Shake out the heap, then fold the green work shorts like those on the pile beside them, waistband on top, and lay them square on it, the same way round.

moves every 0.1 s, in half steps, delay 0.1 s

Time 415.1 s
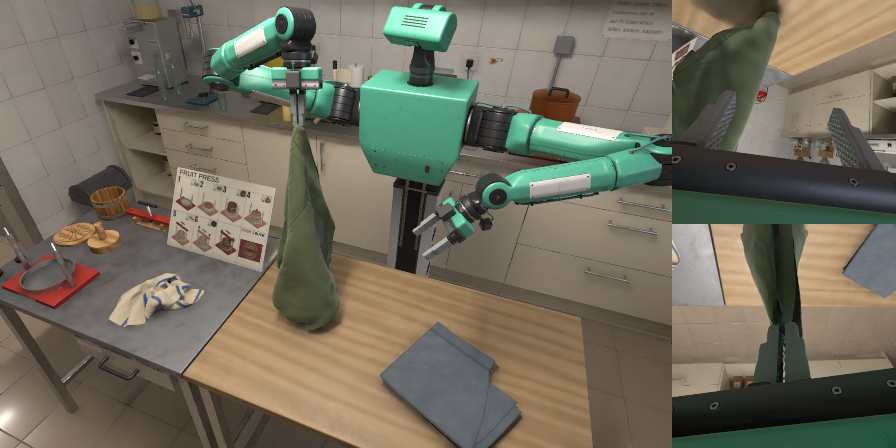C535 R478596490499597477598496480003e416580561 L553663461427567491512500401084e684606468

R496488502502536498500e513466511 L491502511500500502500
R498486502502536500500e513468507 L489500511500500502500
R498488502500536500500e512478499 L491502511
R498490502500536498500e510484497 L491502511498500504500
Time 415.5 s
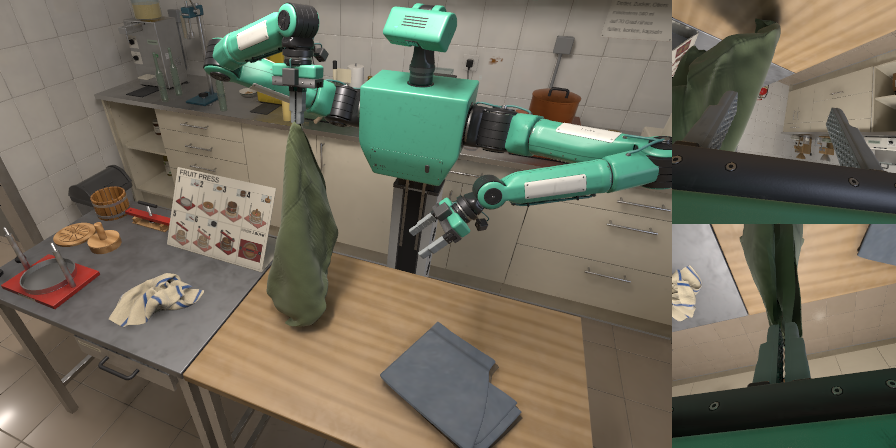C535 R477594490495598479591496458003e418575563 L551664463426566491512500401084e683607467

R496490502502536498500e510484497 L491504511
R496488504502536500500e514472503 L491502511
R498488504502536500500e517464510 L491502511500500502497
R498488504502536498500e517470506 L491502511500500504497
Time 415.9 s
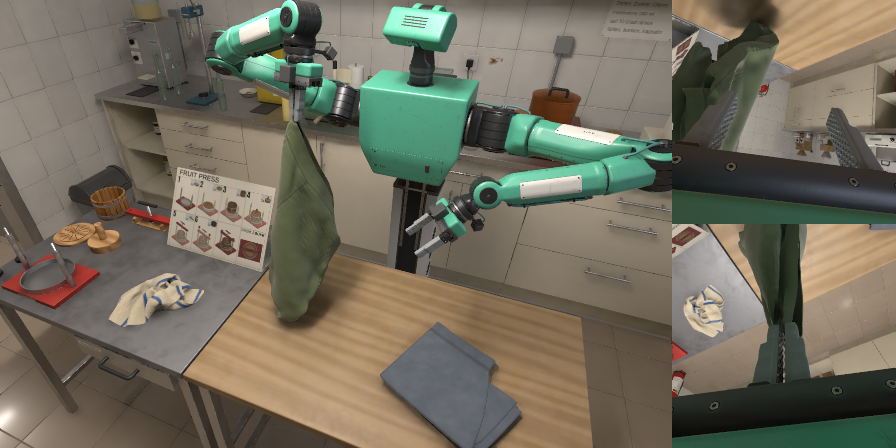C535 R476592490490598482576496436003e420571563 L549664464425565491512500401083e681608466

R498488502500536498500e514480501 L491502511
R498490502500536498500e512482497 L489500511498500502500
R498490502502534500500e516476501 L489502511498500502500
R498490502502534500500e516476501 L491502511500500504500
